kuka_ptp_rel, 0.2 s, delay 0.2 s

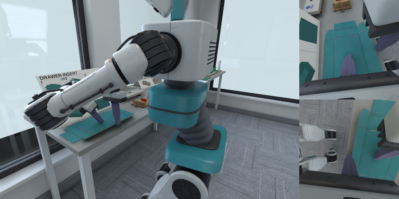R joints 68 10 -85 98 -107 94 3, 356 22 37, -8 1 -100, 99 -13 -8, 0. L joints 56 31 -69 86 -93 67 -54, 471 28 18, -6 -55 -83, -99 13 -2, 0. Torso joints 322. Base. Camera -146 607 415, 44 -84 -32, -88 -47 0

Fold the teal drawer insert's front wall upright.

R: PTP_REL {A1 -1.39, A2 0.55, A3 -1.72, A4 1.42, A5 -2.42, A6 -1.42, A7 1.28}
R: GRIP(0.1)
L: PTP_REL {A1 0.03, A2 -0.15, A3 -0.01, A4 -0.17, A5 0.00, A6 0.02, A7 -0.02}
